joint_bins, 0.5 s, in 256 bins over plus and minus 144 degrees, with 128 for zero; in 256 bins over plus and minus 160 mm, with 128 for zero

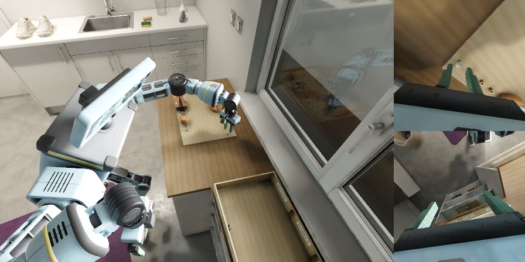R joints 30 119 30 121 -53 94 -139, 362 -353 295, 0 0 -100, 0 100 0, 110. L joints 127 29 -103 54 99 -83 69, 677 288 63, 0 0 -100, -70 71 1, 31. Torso joints 306. Base. Camera 544 -526 945, -5 67 -74, 100 4 -2

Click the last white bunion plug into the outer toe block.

128 128 128 128 128 128 128 255 126 128 128 127 127 129 128 73 128 128 128 128
